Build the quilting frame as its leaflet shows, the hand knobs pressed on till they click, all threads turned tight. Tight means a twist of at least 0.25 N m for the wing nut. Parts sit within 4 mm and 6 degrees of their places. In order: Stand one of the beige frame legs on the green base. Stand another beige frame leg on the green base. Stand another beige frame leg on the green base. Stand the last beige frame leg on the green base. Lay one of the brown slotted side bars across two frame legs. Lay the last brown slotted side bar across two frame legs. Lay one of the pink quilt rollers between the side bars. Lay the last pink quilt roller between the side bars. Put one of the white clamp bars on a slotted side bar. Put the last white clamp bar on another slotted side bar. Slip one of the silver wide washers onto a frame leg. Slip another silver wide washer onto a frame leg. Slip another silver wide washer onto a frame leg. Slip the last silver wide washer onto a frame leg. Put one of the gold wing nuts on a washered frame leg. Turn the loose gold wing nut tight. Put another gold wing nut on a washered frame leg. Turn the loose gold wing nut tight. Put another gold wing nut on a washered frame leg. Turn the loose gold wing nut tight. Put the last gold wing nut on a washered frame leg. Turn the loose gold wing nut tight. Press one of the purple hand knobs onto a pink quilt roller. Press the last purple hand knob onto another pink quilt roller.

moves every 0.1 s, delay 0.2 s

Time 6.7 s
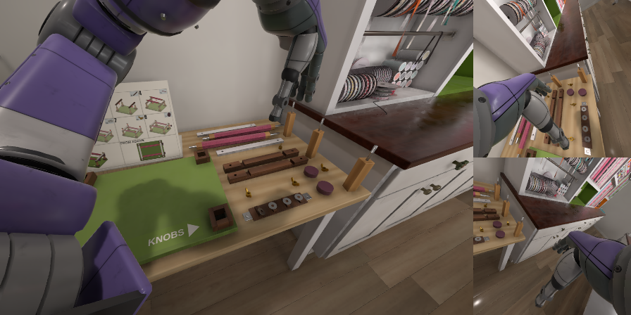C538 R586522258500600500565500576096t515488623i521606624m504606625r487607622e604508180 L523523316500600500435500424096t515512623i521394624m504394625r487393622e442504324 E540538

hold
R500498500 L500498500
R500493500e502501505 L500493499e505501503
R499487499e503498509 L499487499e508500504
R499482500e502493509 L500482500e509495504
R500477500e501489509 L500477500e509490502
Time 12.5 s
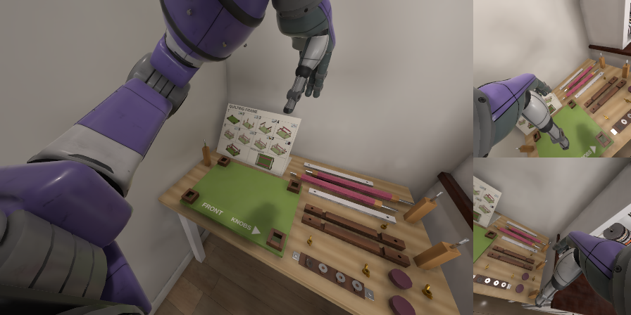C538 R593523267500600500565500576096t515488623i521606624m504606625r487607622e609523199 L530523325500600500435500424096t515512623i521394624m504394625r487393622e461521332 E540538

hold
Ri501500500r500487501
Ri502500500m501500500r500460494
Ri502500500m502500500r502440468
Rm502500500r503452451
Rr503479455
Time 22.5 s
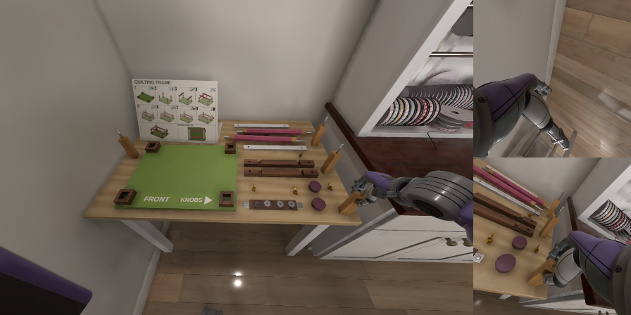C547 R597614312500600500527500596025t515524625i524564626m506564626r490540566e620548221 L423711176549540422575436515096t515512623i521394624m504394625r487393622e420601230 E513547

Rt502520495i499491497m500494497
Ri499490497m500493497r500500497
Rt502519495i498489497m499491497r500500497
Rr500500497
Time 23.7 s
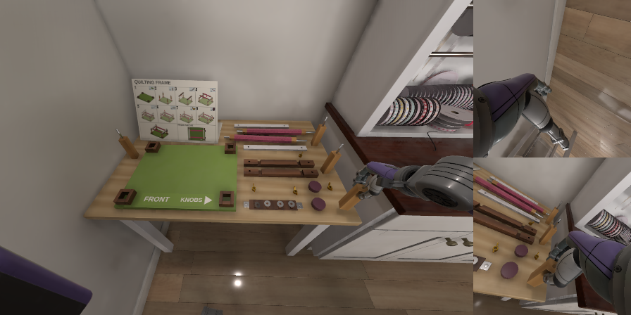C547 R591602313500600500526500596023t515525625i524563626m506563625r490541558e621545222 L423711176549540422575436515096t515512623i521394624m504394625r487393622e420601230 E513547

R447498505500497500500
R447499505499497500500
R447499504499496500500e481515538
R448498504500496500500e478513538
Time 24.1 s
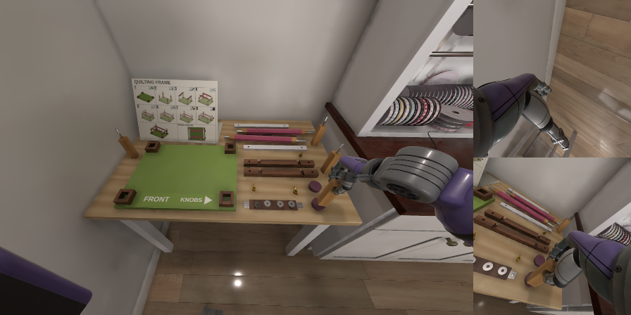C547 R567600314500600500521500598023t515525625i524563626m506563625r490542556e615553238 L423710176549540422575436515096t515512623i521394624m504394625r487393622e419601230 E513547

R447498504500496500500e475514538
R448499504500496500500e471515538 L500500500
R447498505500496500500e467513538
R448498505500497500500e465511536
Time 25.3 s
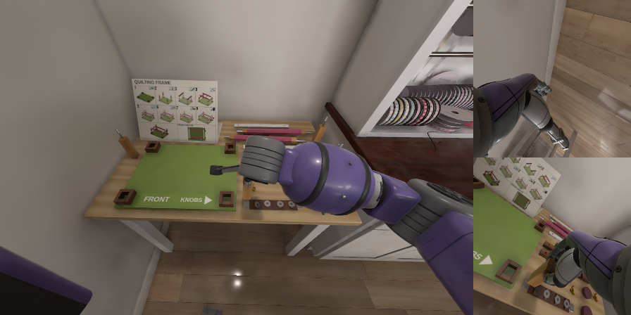C547 R505598320500600500506500600023t515525625i524563626m506563625r490542556e575564277 L423711176549540422575436515096t515512623i521394624m504394625r487393622e420601230 E513547

R480509501e484503503
R493508500
hold
hold
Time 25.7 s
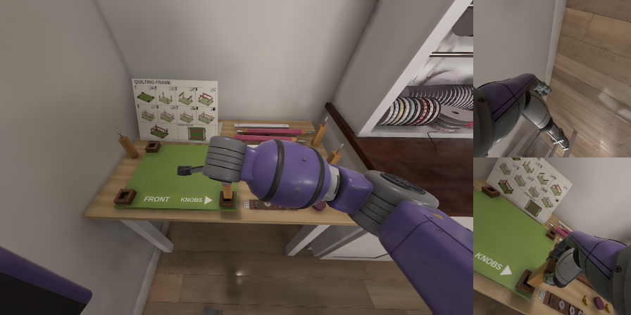C547 R490600321500600500503500600023t515525625i524563626m506563625r490542556e563565281 L423711176549540422575436515096t515512623i521394624m504394625r487393622e420601230 E513547

hold
hold
R500501500
R500504500
R499506500499501500500
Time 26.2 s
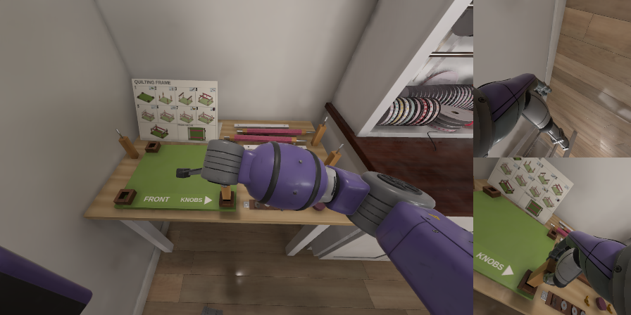C547 R490601321500600500503500600023t515525625i524563626m506563625r490542556e563565281 L423711176549540422575436515096t515512623i521394624m504394625r487393622e420601230 E513547

R499506500
R499505500500501501500
R500505500
R501506500
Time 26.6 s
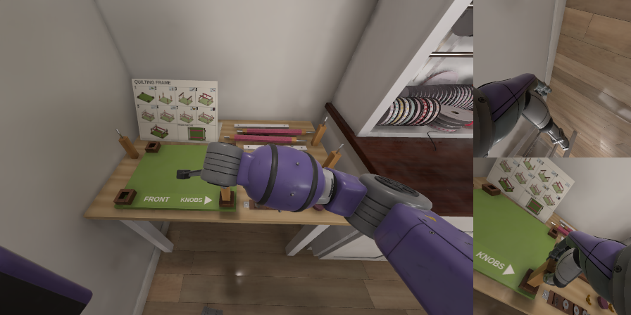C547 R489603321500600500504500600023t515525625i524563626m506563625r490542556e562566281 L423711176549540422575436515096t515512623i521394624m504394625r487393622e420601230 E513547

R500506500
R500506500
R500506500
R500506500
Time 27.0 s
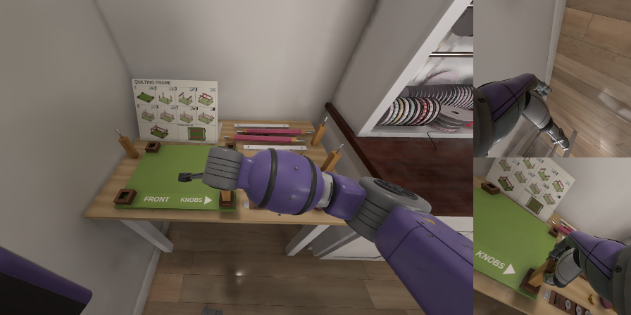C547 R489606321499600500504500600023t515525625i524563626m506563625r490542556e563568280 L423711176549540422575436515096t515512623i521394624m504394625r487393622e420601230 E513547

R500505500
R500505500
R500506500
R500506500
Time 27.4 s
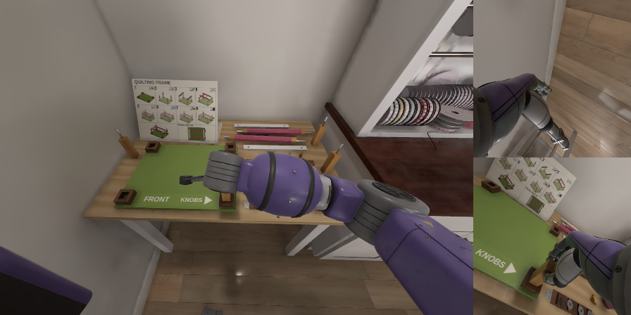C547 R489608321499600500504500600023t515525625i524563626m506563625r490542556e563568279 L423711176549540422575436515096t515512623i521394624m504394625r487393622e420601230 E513547

R500504500
hold
R500502500
hold
hold
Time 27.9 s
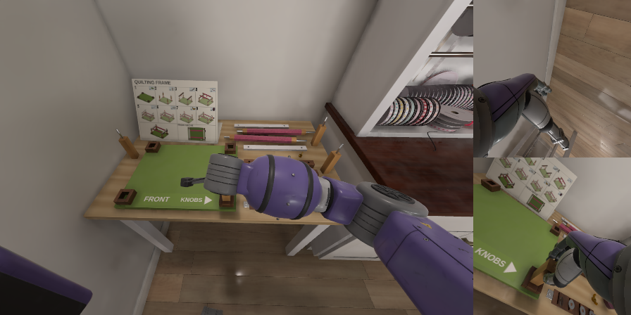C547 R489610321499600500504500600023t515525625i524563626m506563625r490542556e563569279 L423711176549540422575436515096t515512623i521394624m504394625r487393622e420601230 E513547

Rt501511497i499494498m500496498r500501500
R500501500t500501500i500499500m500499500r500501500
Rt500499500i500501500m500501500r500499500
R500498500t500499500i500502500m500502500r500499500
R500489500t500499500i500503500m500503500
R500477500t500498500i500503500m500503500
R501465501t500494500i500510500m500509500r500499503e500482510
R503461503500498499500t500493500i500510500m500509500r500499505
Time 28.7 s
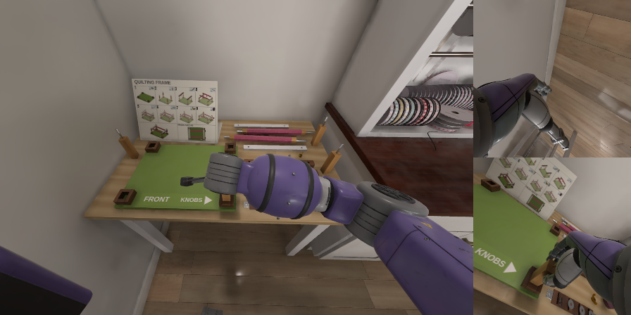C547 R490608321499600500504500600028t515522625i524565626m506565625r490542556e563569279 L423711176549540422575436515096t515512623i521394624m504394625r487393622e420601230 E513547

R513479511500492499500t500496500r500499505
R523503520499487500500t501501500i500502499r500499506
R530521526499484500500r500500505
R530526526500484500500r500500504
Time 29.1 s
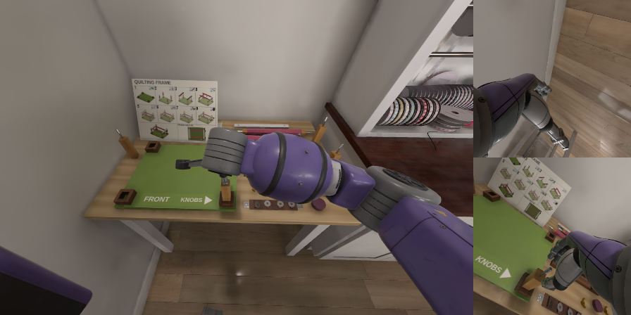C547 R493596324500600500497500600044t514516625i524576626m506575626r490540561e568562281 L423711176549540422575436515096t515512623i521394624m504394625r487393622e420601230 E513547

R527527523500485501500
R523523519500488501500
R514513512501493500500
R506505505501497500500
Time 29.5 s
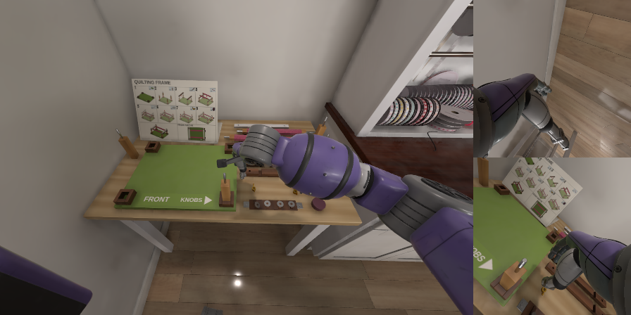C547 R504606334500600499475501597042t515518625i524575625m506575626r490540566e579563275 L423711176549540422575436515096t515512623i521394624m504394625r487393622e420601230 E513547

hold
hold
hold
B502501505
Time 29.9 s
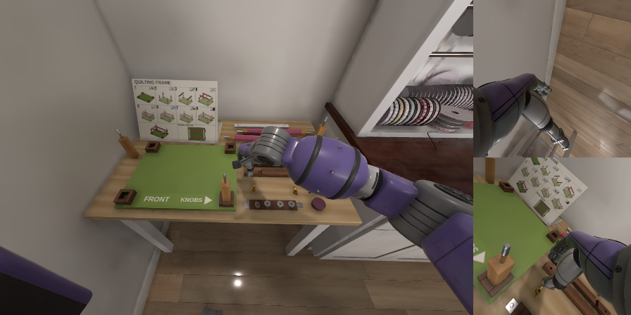C547 R507608336500600500471500596042t515518625i524575625m506575626r490540566e580563275 L423711176549540422575436515096t515512623i521394624m504394625r487393622e420601230 E513547

B506502514
B511503526
B516504536
B520505546
B523506555
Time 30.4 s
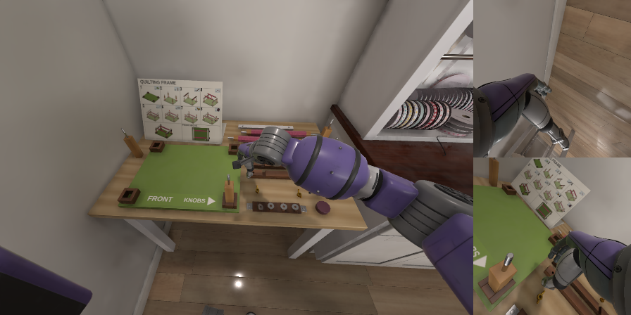C547 R507608336500600500471500596042t515518625i524575625m506575626r490540566e580563275 L423711176549540422575436515096t515512623i521394624m504394625r487393622e420601230 E513547

B526507563
B529509571
B532510577
R499501501 B534510579
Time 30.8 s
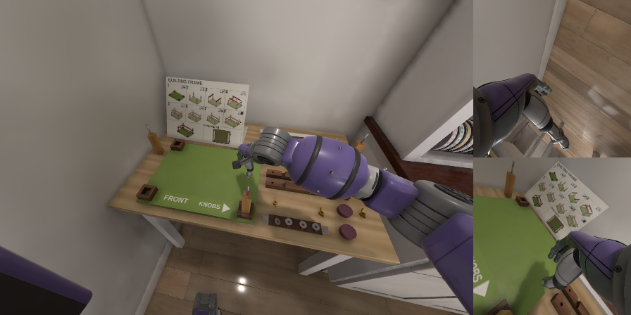C547 R507608336500600500471500596042t515518625i524575625m506575626r490540566e578563279 L423711176549540422575436515096t515512623i521394624m504394625r487393622e419601230 E513547

B534510581
B535511585
B535511585
B535510583
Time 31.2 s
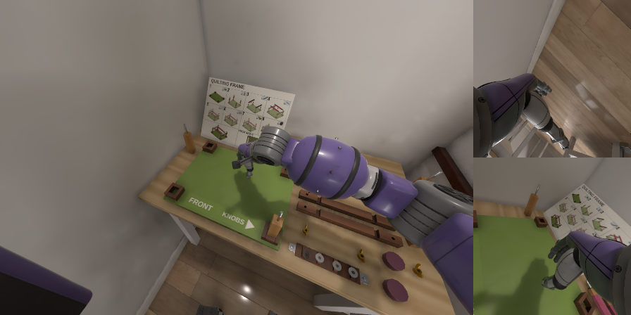C547 R507608336500600500471500596042t515518625i524575625m506575626r490540566e579563275 L423711176549540422575436515096t515512623i521394624m504394625r487393622e420601230 E513547

B534510581
B532509576
B529509570
B525507560
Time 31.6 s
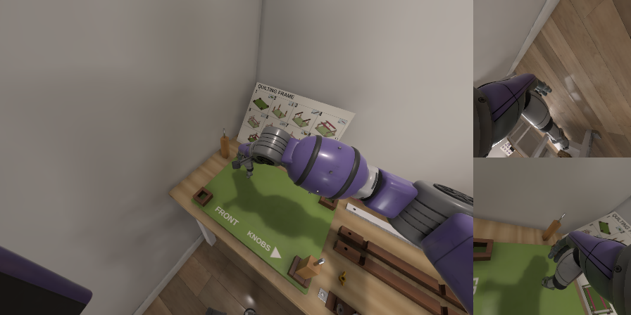C547 R507608336500600500471500596042t515518625i524575625m506575626r490540566e579563275 L423711176549540422575436515096t515512623i521394624m504394625r487393622e420601230 E513547

B522506553
B519505545
B515504535
B510503525
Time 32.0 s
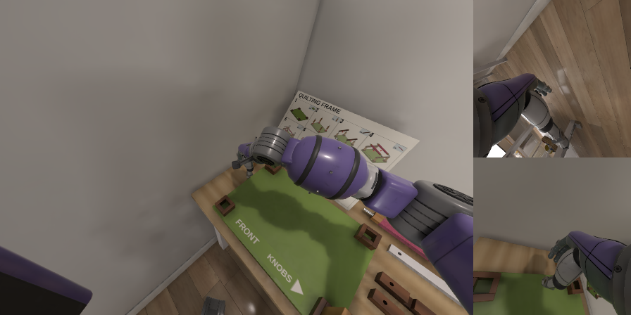C547 R507608336500600500471500596042t515518625i524575625m506575626r490540566e580563275 L423711176549539422575436515096t515512623i521394624m504394625r487393622e420601230 E513547

B505501513
hold
hold
hold
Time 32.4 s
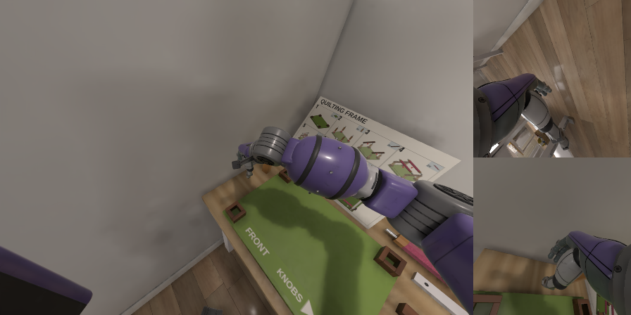C547 R507608336500600500471500596042t515518625i524575625m506575626r490540566e580563275 L423711176549539422575436515096t515512623i521394624m504394625r487393622e420601230 E513547

hold
R500500500
hold
hold
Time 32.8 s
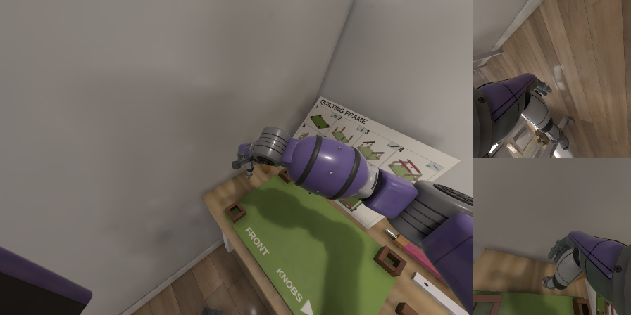C547 R507608336500600500471500596042t515518625i524575625m506575626r490540566e580563275 L423711176549540422575436515096t515512623i521394624m504394625r487393622e420601230 E513547

R502487502500495500500
R506474505500490500500
R517469514500486500500
R527477521500484500500
R536483529500483500500
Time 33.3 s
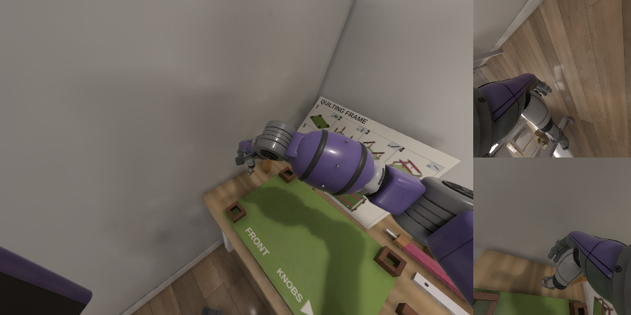C547 R508602338500600500462500593042t515518625i524575625m506575626r490540566e583558275 L423711176549540422575436515096t515512623i521394624m504394625r487393622e420601230 E513547

R539490531500483500500
R539492533500484500500
R538493531500485500500
R529494524500488500500
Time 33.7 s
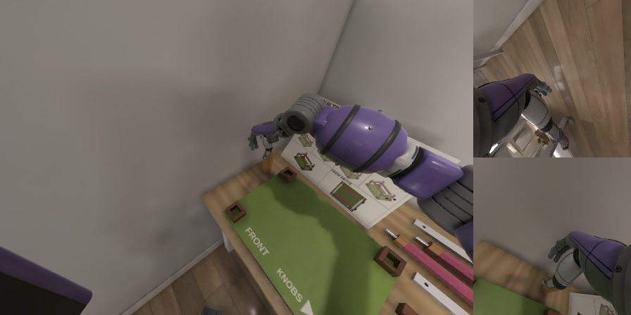C547 R521596347500600500444500583042t515518625i524575625m506575626r490540566e587553275 L423711176549540422575436515096t515512623i521394624m504394625r487393622e420601230 E513547

R522496517501492500500
R510498509501496500500
R504499503
hold
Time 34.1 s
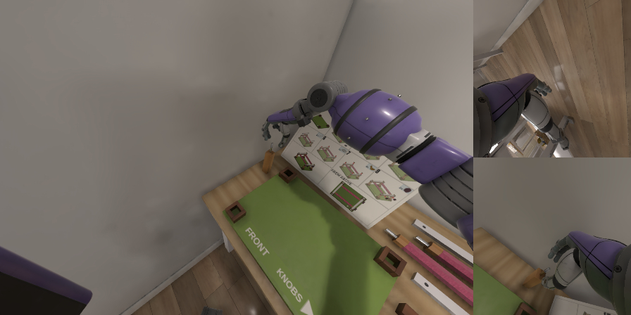C547 R534593358500600500430500572042t515518625i524575625m506575626r490540566e586550277 L423711176549540422575436515096t515512623i521394624m504394625r487393622e420601230 E513547

hold
hold
R497512502500501500500
R495524503500502500500
R494535503499502499500e491512501
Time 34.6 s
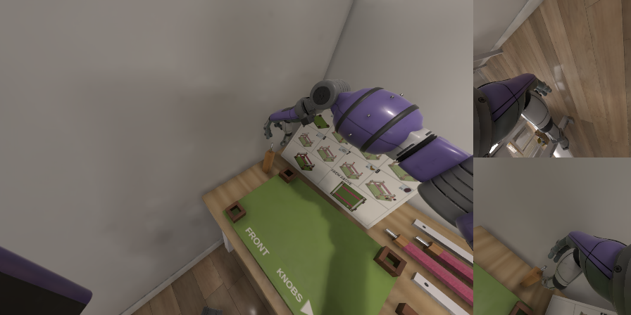C547 R534593359500600500430500571042t515518625i524575625m506575626r490540566e585551277 L423711176549540422575436515096t515512623i521394624m504394625r487393622e420601230 E513547

R496535502500502499500e492512500
R498533501e494513498
R499530499
R499520500
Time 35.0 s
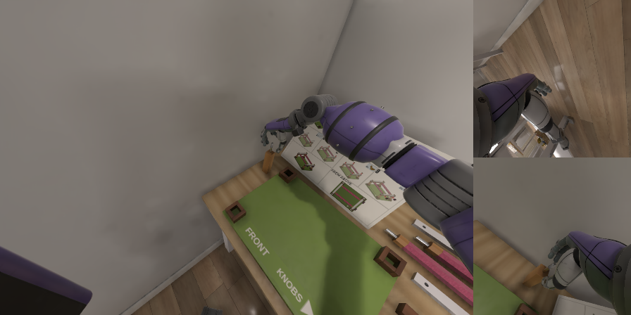C547 R533607360501600500432501573042t515518625i524575625m506575626r490540566e582556277 L423711176549540422575436515096t515512623i521394624m504394625r487393622e420601230 E513547

R500513500
R500505500
hold
hold
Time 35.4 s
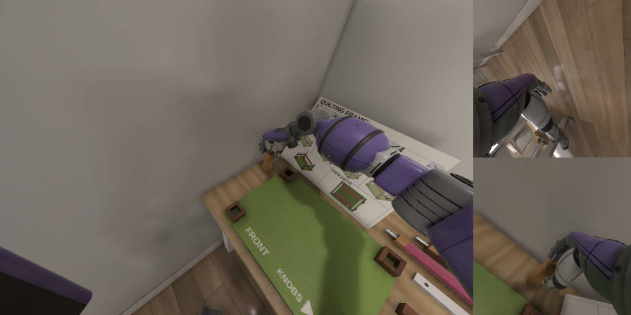C547 R532614360501600500432500573042t515518625i524575625m506575626r490540566e580559277 L423711176549540422575436515096t515512623i521394624m504394625r487393622e420601230 E513547

hold
Rt500506500i500496500m500495500
hold
Rt500505500i500496500m500494500
Rt500505500i500496500m500494500
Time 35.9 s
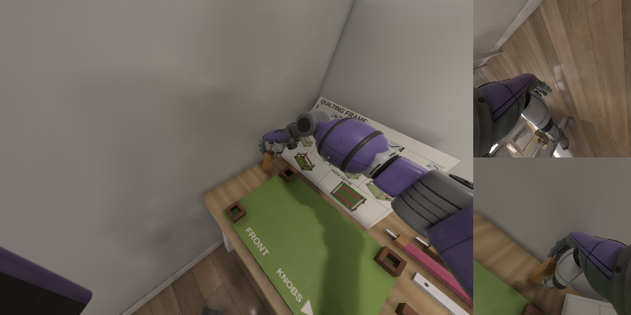C547 R532615360501600500432500573039t515520625i524574625m506574626r490540566e580559277 L423711176549540422575436515096t515512623i521394624m504394625r487393622e420601230 E513547

Rt500505500i500496501m500494500
Rt499505499i500496500m500494499
Rt499500500i500494500m500500499
Ri500494499
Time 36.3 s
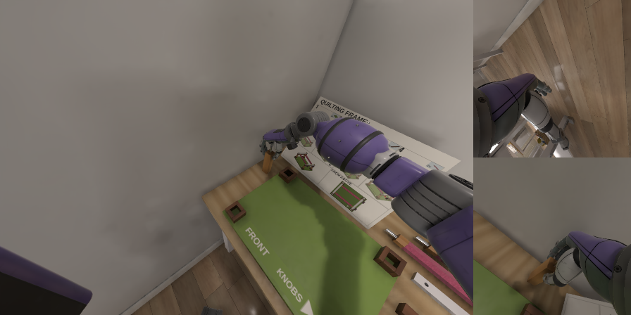C547 R532615360501600500432500573027t516526625i524569626m506567626r490540566e580559277 L423711176549540422575436515096t515512623i521394624m504394625r487393622e420601230 E513547

Rt500505499i500499499m500497499
Rt501513497i499497499m500494499r500500498
Rt502519495i499495499m500492498r500500497
Rt502519495i499492498m500491497
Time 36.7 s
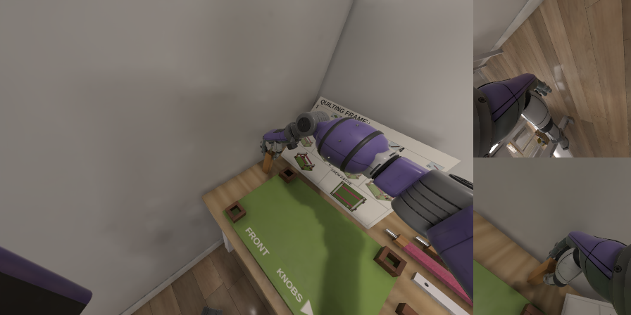C547 R532615360501600500432500573025t515526625i524566625m506566625r490540566e580559277 L423711176549540422575436515096t515512623i521394624m504394625r487393622e420601230 E513547

Ri499491497m500490496r500500497
Rr500500497
Rr500500497
Rr500500497
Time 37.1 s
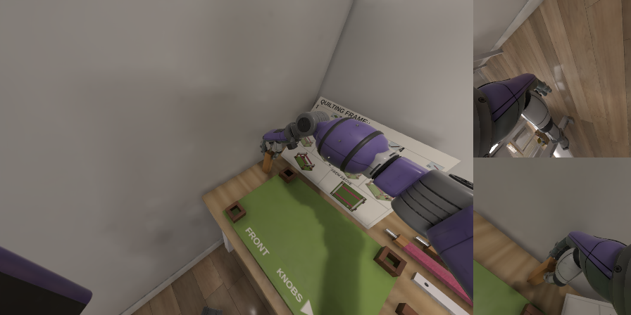C547 R532615360501600500432500573023t515527625i524565625m506565625r490540562e580559277 L423711176549540422575436515096t515512623i521394624m504394625r487393622e420601230 E513547

hold
R502492499r500501497
R505480497
R514468493500502500500
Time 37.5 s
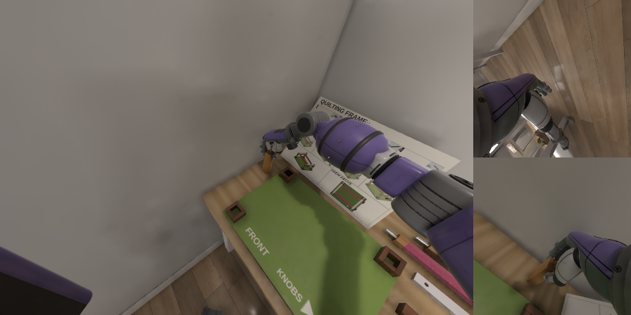C547 R532615359501600500432501573023t515527625i524565625m507565625r490540558e581559276 L423711176549540422575436515096t515512623i521394624m504394625r487393622e420601230 E513547

R525463487500503500500r499501499
R533462482500504500500
R535463480499504500500e534482479
R532475482499504500500e528485480
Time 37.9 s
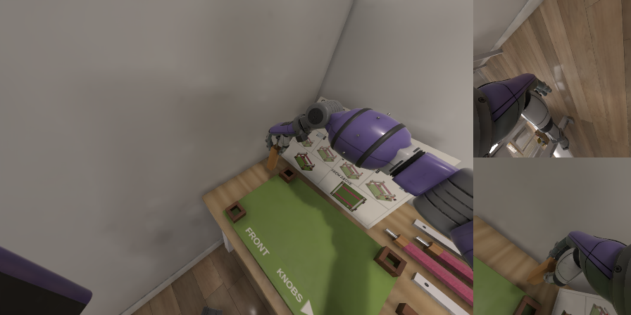C547 R540602356501600500434500575023t515527625i524565625m507565625r490542556e592553271 L423711176549540422575436515096t515512623i521394624m504394625r487393622e420601230 E513547

R525497485499505500500
R517514490499504500500
R508522496500502500500
R502519499500501500500
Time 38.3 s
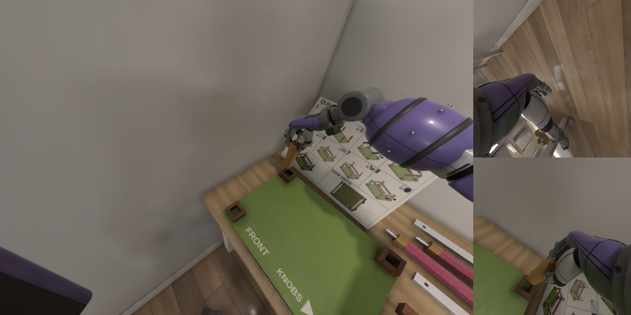C547 R552595349501600500440501580023t515527625i524565625m507565625r489542556e600551264 L423711176549540422575436515096t515512623i521394624m504394625r487393622e420601230 E513547

R500510500
hold
hold
hold
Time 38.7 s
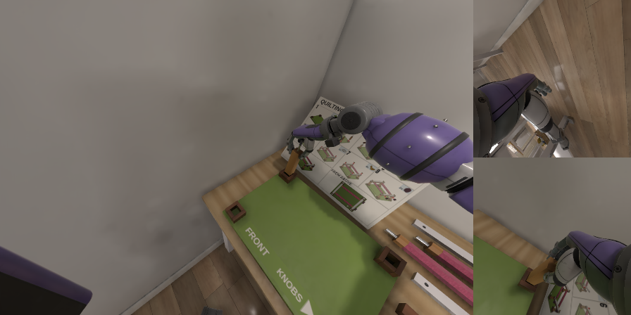C547 R553601348501600500441501580023t515527625i524565625m507565625r489542556e600553263 L423711176549540422575436515096t515512623i521394624m504394625r487393622e420601230 E513547

Rt503519494i499493498m499490496r500501500
hold
hold
R500501500500501500500
R499503500501502499500t500518495i498491498
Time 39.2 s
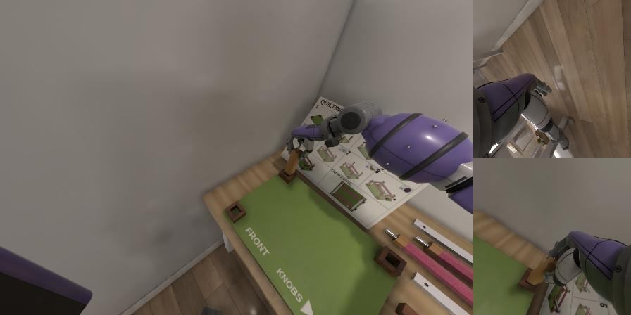C547 R553601348501600500441501580023t517528624i524566625m506565625r489543556e600553263 L423711176549540422575436515096t515512623i521394624m504394625r487393622e420601230 E513547

R499505499501503499500
R499505499501502499500
R499506500
R500506500
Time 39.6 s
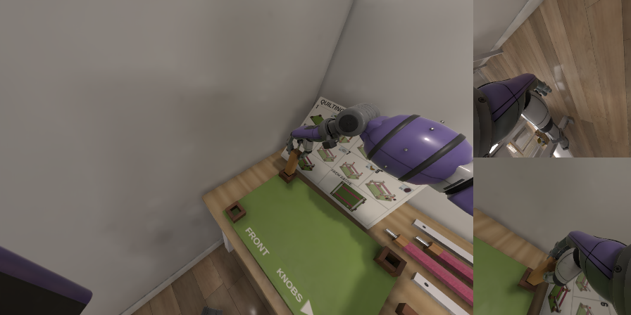C547 R552603348502600501443501582023t516528625i523566625m506565625r489543556e600553263 L423711176549540422575436515096t515512623i521394624m504394625r487393622e420601230 E513547

R500506500
R501507500
R500500500
hold
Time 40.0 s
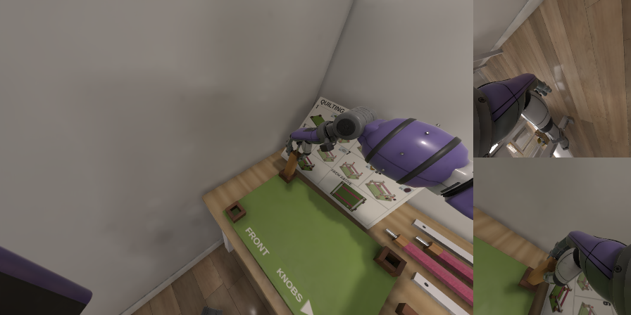C547 R552604348502600501443500582023t516528625i523566625m506565625r489543556e600554263 L423711176549540422575436515096t515512623i521394624m504394625r487393622e420601230 E513547

hold
hold
hold
hold
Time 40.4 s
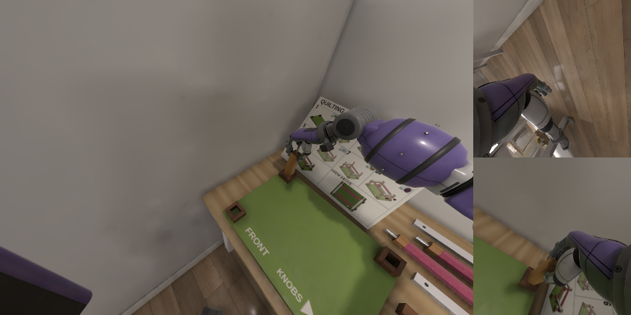C547 R552604348502600501443501582023t515527625i523565625m506565625r489543556e600554263 L423711176549540422575436515096t515512623i521394624m504394625r487393622e420601230 E513547

hold
R501501500
R501503499
R500505499
R500506499
R500507500
R500507500
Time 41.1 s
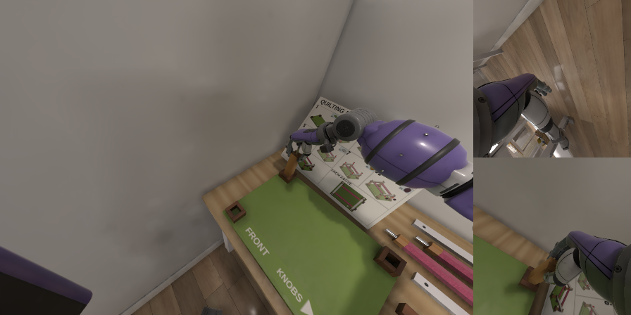C547 R552605348502600501443500582023t515527625i523565625m506565625r489543556e600555263 L423711176549540422575436515096t515512623i521394624m504394625r487393622e420601230 E513547

R500507500
R500506499
R500506499
R500506500
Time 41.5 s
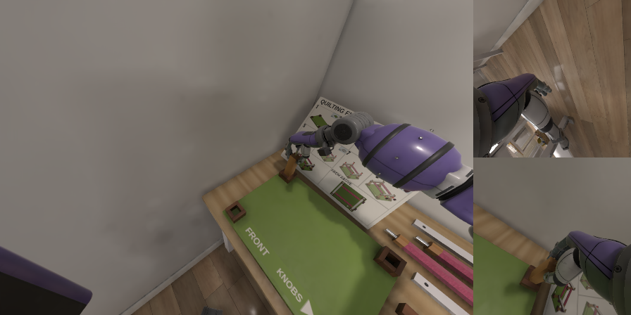C547 R552608348502600501443501582023t515527625i523565625m506565625r489543556e599556262 L423711176549540422575436515096t515512623i521394624m504394625r487393622e420601230 E513547

hold
R500502500
hold
hold
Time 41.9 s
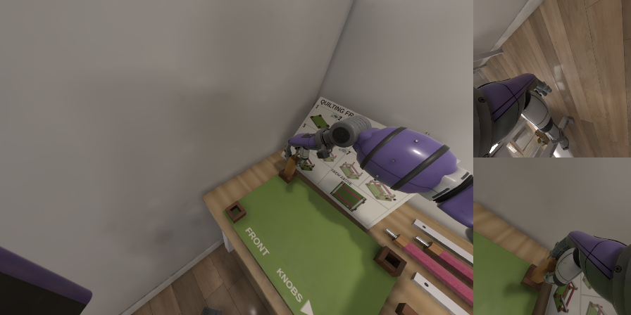C547 R552610348502600501443500582023t515527625i523565625m506565625r489543556e599557262 L423711176549540422575436515096t515512623i521394624m504394625r487393622e420601230 E513547

E492500
E470501
E437503
E403505
E377506
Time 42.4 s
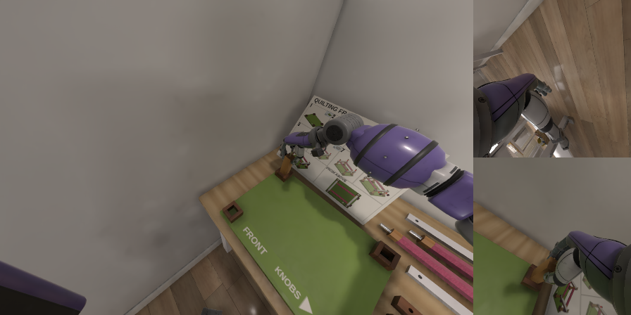C547 R540610353502600501435500576023t515528625i523565625m506565625r489543556e595557272 L429711169556540427573436522096t515512623i521394624m504394625r487393622e420601222 E507547

Ri500493498m500489496 E364506
E365506
E383505
E415504
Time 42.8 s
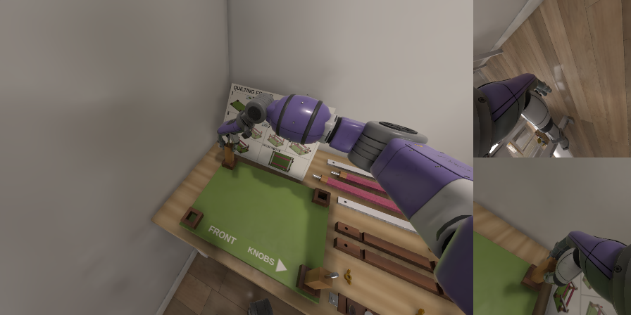C549 R472609357501600502406500533023t515527625i524565625m506565625r489543556e560557316 L469710142585540466552436556096t515512623i521394624m504394625r487393622e435601184 E477549

hold
hold
hold
hold
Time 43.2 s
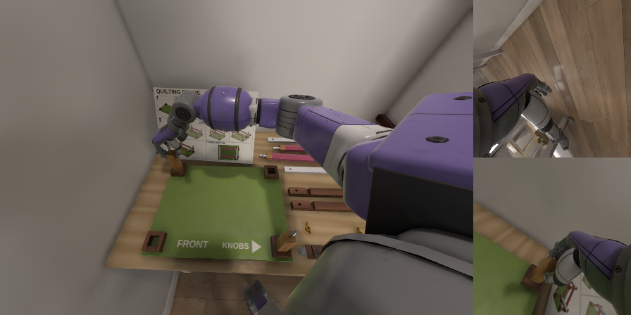C550 R437609345501600503400500505023t515527625i524565625m506565625r489543556e533556330 L495710137591540492534436569096t515512623i521394624m504394625r487393622e451601168 E460550

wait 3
R500500500t501511497i499496499m499493498
Rt500502500i500499500m500499500
R500499500t500499500i500501500m500501500
R500496500t500499500i500502500m500501500
R500485500t500499500i500502500m500502500
R500472500t500498500i500503500m500502500
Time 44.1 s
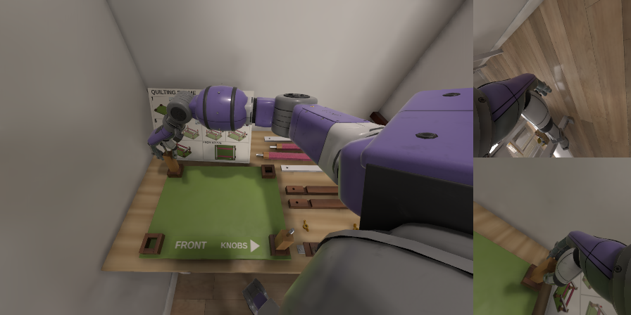C550 R436609344501600502400501504027t515525625i524567625m506567626r489543556e533556330 L496710137592540493533436569096t515512623i521394624m504394625r487393622e451601167 E460550

R501458500t500493500i500507500m500507500r500499503
R505451501500501500500t500489500i500512500m500512500r500499505
R516451502500503500500t500486500i500514500m500515500r500499505e515476507
R529461502499506499500r500499505
